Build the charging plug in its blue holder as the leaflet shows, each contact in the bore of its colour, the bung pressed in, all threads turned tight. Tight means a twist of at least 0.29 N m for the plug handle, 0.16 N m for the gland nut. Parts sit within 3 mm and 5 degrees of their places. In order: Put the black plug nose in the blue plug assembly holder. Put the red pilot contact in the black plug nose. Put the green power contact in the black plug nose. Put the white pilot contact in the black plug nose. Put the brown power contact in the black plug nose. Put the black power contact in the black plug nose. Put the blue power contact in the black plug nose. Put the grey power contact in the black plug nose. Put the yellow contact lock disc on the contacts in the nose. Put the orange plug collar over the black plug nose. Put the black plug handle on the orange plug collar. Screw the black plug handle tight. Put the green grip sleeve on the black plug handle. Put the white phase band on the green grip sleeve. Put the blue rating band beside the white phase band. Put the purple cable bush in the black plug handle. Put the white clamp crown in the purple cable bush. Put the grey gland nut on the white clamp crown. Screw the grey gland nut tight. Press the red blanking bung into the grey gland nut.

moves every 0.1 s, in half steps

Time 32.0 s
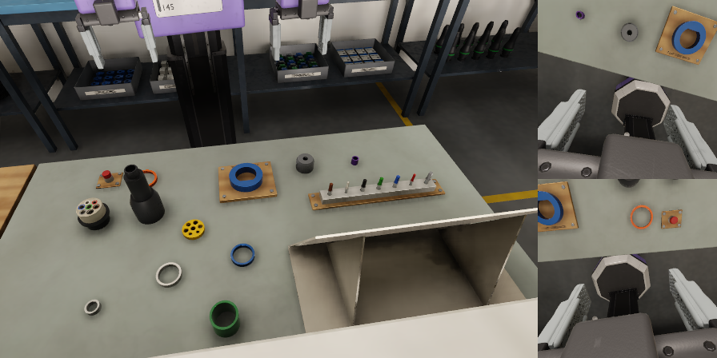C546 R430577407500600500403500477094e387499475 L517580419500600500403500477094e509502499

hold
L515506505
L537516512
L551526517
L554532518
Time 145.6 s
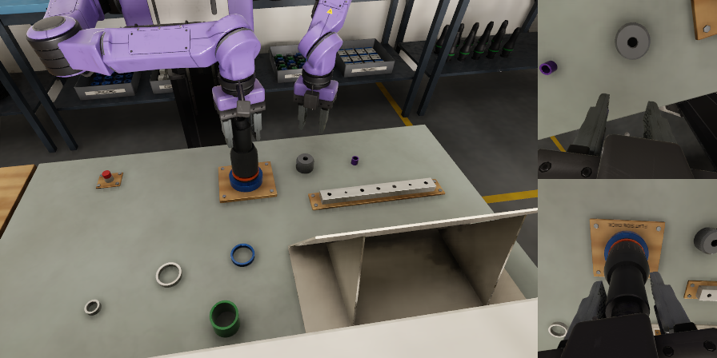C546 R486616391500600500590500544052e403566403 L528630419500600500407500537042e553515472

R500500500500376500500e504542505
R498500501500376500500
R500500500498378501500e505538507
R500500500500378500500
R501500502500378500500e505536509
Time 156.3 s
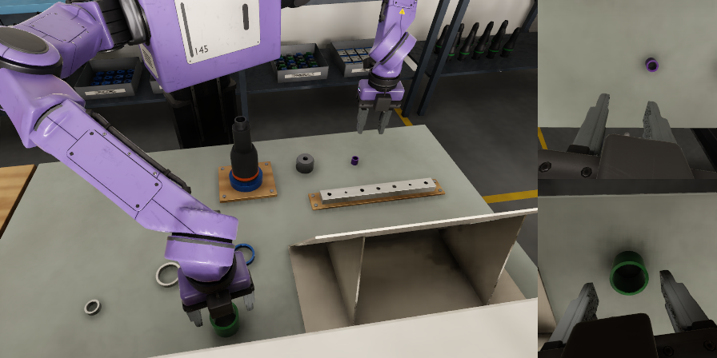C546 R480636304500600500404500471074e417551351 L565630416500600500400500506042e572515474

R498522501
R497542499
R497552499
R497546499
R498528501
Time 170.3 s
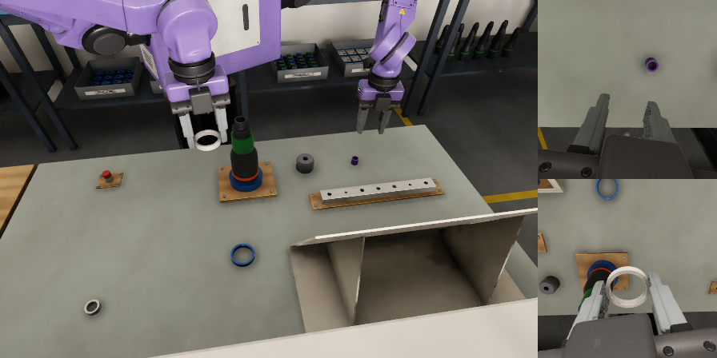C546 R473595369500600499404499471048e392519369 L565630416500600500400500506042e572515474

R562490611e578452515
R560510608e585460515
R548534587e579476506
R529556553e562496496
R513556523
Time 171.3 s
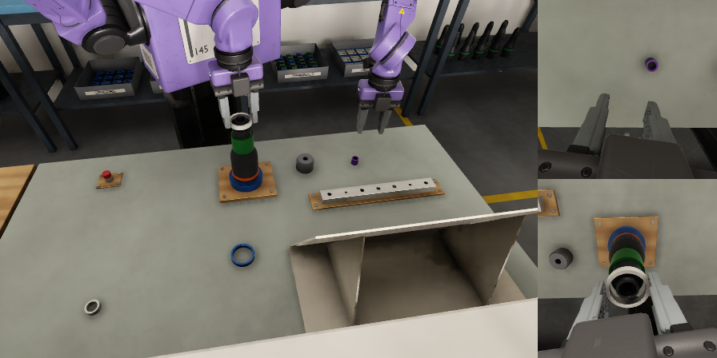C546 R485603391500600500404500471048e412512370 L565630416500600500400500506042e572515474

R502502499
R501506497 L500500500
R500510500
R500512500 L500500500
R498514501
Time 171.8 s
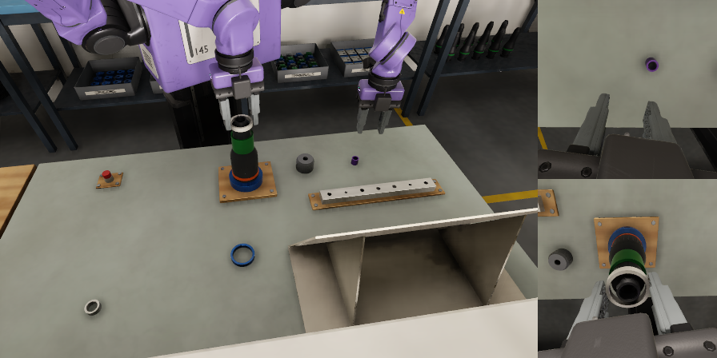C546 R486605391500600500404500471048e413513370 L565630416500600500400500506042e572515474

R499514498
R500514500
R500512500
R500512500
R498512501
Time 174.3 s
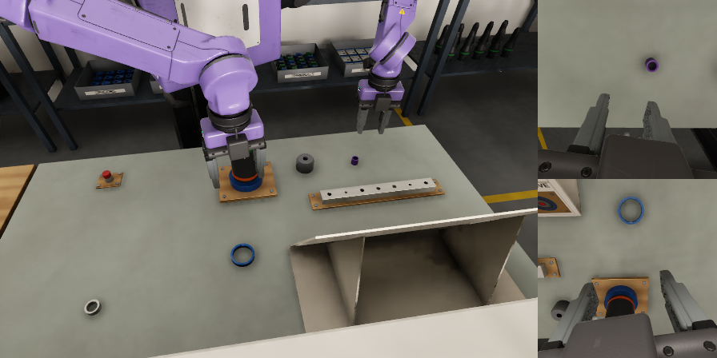C546 R485612354500600501404500471074e407525361 L565630416500600500400500506042e572515474

R499588408e518556468
R503598422e525558469
R502608437e528560472
R500610455e529558476
R499604475e525552482
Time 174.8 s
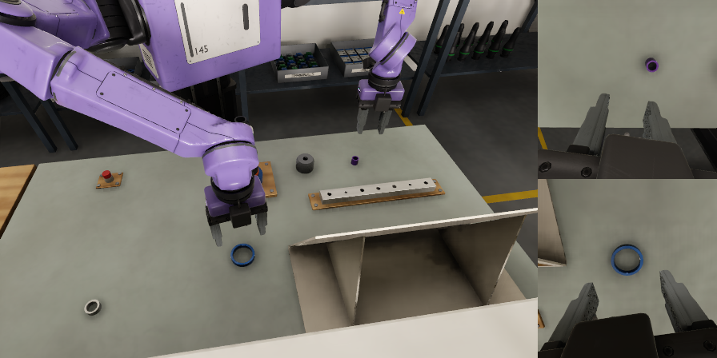C546 R485633339499600501404500471074e413538354 L565630416500600500400500506042e572515474

R500584489e521542488
R501550497
R503520501
hold
hold
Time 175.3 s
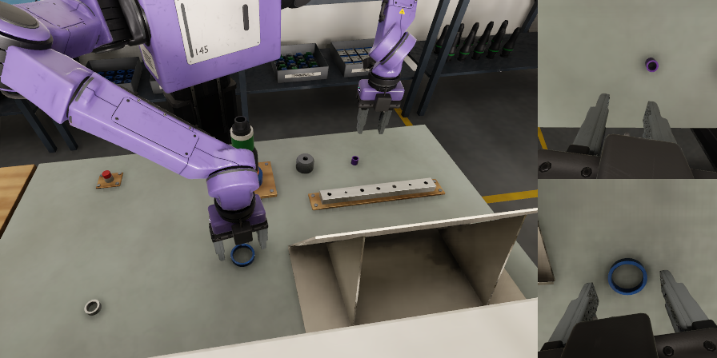C546 R486644338500600500404500471074e416544352 L565630416500600500400500506042e572515474

R500500500
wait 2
R500510500
R500522500
R500530500
R500530500
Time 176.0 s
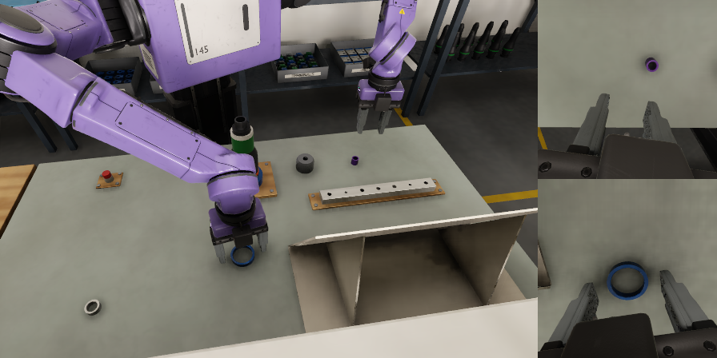C546 R486647338500600500404500471074e417545352 L565630416500600500400500506042e572515474

R500520500
hold
hold
hold
R500500500500500500460
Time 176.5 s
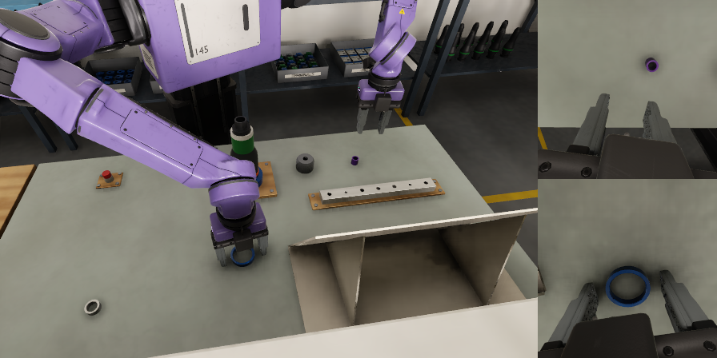C546 R486650338500600500404500471074e418546352 L565630416500600500400500506042e572515474

R500500500500500500460
R500500500500500500460
R500500500500500500490
R498490501500500500490
R499460503500500500490
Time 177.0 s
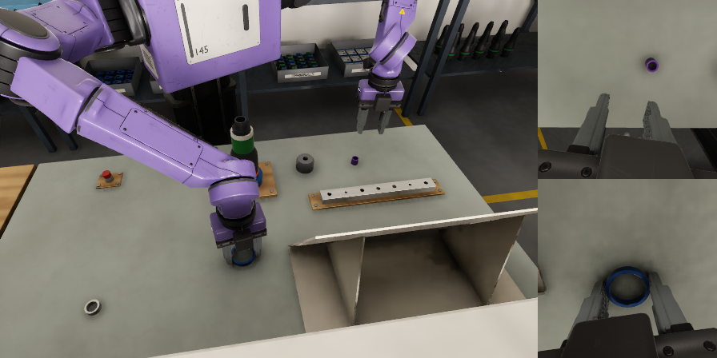C546 R485649338500600500404500471048e418546352 L565630416500600500400500506042e572515474

R500424504e473464508
R501398515e469450514
R500388523e466448517
R502386538
R499390549
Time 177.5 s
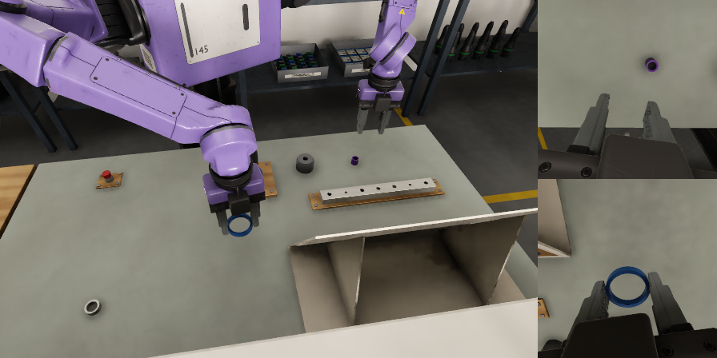C546 R486625342501600499404500471048e411535355 L565630416500600500400500506042e572515474

R498396563
R498404574e477446530
R500412584e479452529
R501420592
R499430599
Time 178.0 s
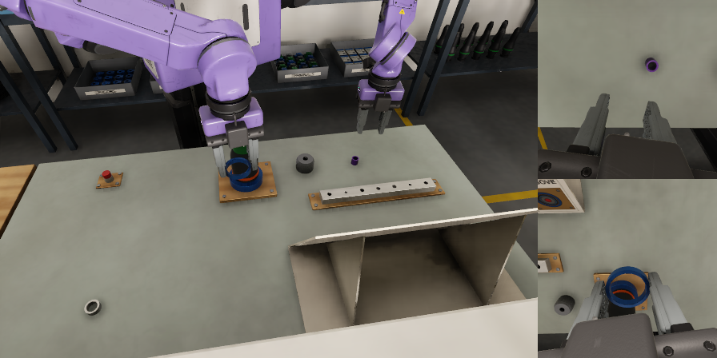C546 R485606358500600499404500471048e406523362 L565630416500600500400500506042e572515474

R499438605
R499450611e500458534
R498464614e508464531
R499486610e516470526
R499508594e525474521
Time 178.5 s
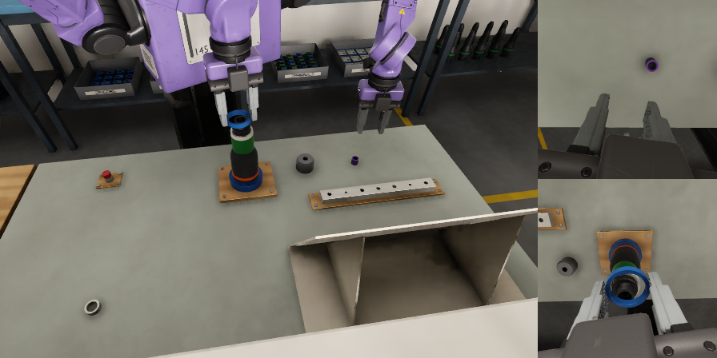C546 R485596385500600499404500471048e407513370 L565630416500600500400500506042e572515474

R500536562e529490504
R501548530
R501538508
hold
hold
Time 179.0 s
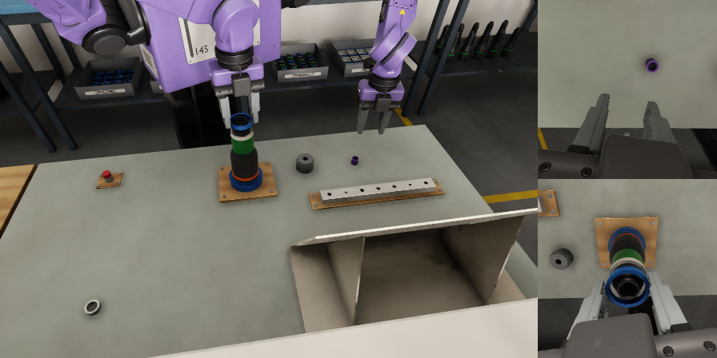C546 R485603391500600500404500471048e413512370 L565630416500600500400500506042e572515474

hold
hold
R500500500
R500504500 L500500500
R500508500
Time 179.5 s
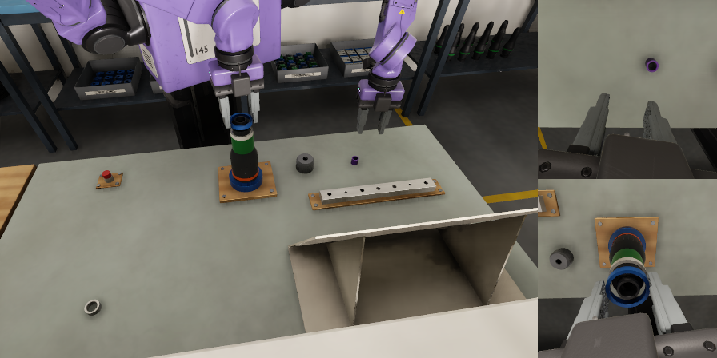C546 R485603391500600500404500471048e413512370 L565630416500600500400500506042e572515474

R500510500
R500512500
R498514501
R498514501
R498512501
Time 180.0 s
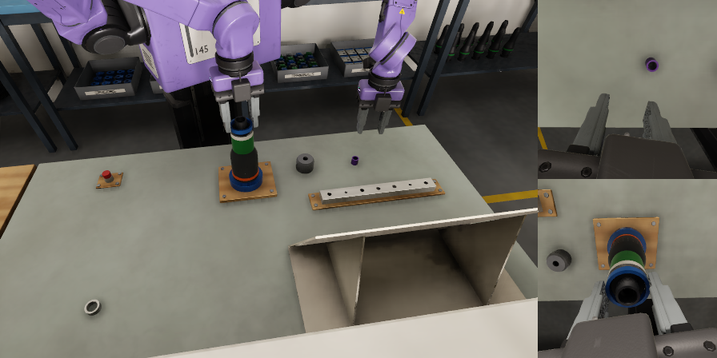C546 R485606391500600500404500471048e414512370 L565630416500600500400500506042e572515474

R500512500
R500510500
hold
hold
R500500500500500500514 L488502485500490500500
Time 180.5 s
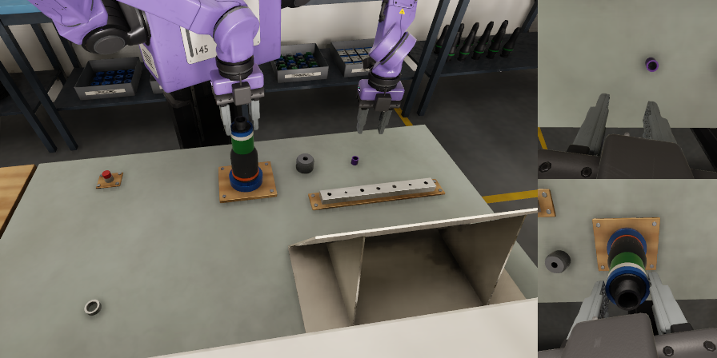C546 R485608391500600500404500471048e415513370 L565630416500600500400500505042e572515474

L477504472500480500500
L468510465500472500500
R497496499 L468518465500468500500
R496468495e475498503 L473530469500466500500
R489440489e456494508 L481540477500466500500
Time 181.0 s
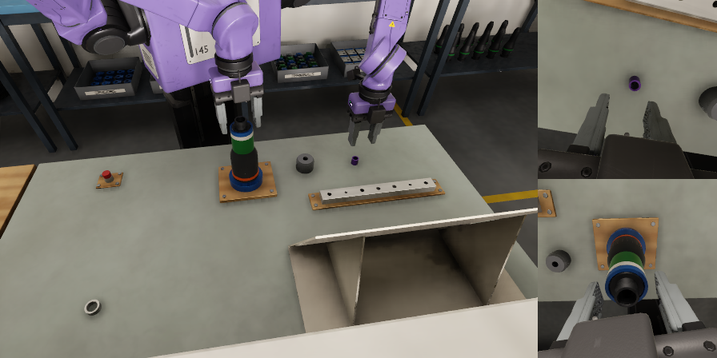C546 R485605390500600500404500471062e414512370 L559635408500600500402500482042e567514462

R473434469e430498507 L489546487498472501500
R452450448e415512502 L494544496498482501500
R436482428e407532491 L497530499498490501500
R428510418 L499514498500496500500
R425534415
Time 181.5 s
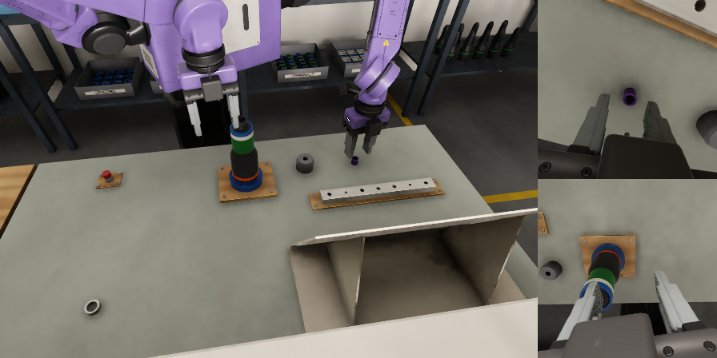C546 R473598376501600500404501471062e395517370 L558642407500600500404500470042e565517454

R426546417
R428556423e426568490
R431562426e430572490
R434568427
R436570428
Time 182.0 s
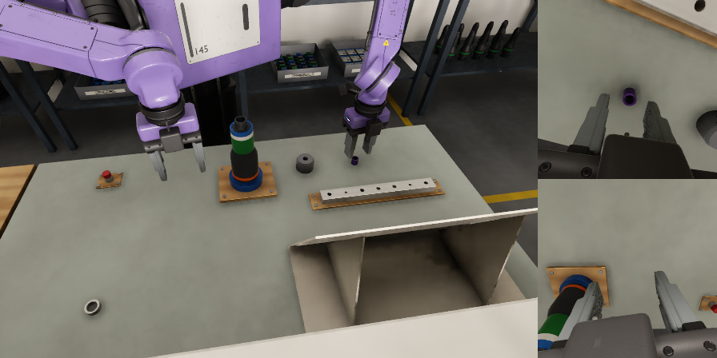C546 R459610361501600501404501471062e378532367 L558642407500600500404500471042e565517454

R444566438
R456556452
R474536471
hold
hold
